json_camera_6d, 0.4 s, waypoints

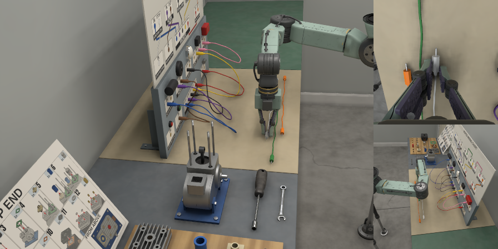R 280 17 1465, 8 85 51, -98 -4 21, 12. Base. Camera 812, -8 -85 -52
{"arm": {"position": [0.280, 0.017, 1.465], "rotation": [-0.199, 0.519, -0.831, -0.977, -0.036, 0.212], "gripper": 0.012}, "base": [0.000, 0.000, 0.000]}

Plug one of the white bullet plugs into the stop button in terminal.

{"arm": {"position": [0.272, -0.019, 1.438], "rotation": [-0.318, 0.474, -0.821, -0.946, -0.101, 0.308], "gripper": 0.000}, "base": [0.000, 0.000, 0.000]}
